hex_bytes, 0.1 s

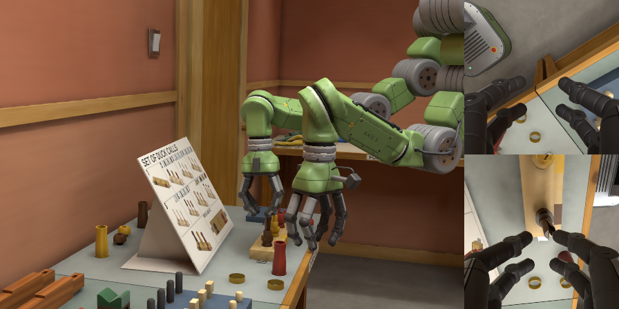R 84 358 1406, 6 99 -9, 96 -8 -27, 22, tips 19 -17 147, 18 21 149, -18 17 147, -18 -17 147. L 164 318 1043, 0 100 0, -77 0 -64, 36, tips 18 26 146, 18 -26 147, -18 -26 147, -18 26 147. Base. Camera 1301, 0 15 99, 100 -3 0

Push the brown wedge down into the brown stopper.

800800800800800800D85800800800800800800800800800800800800800800800800800800B74800800800800800800800800800800800800800800800
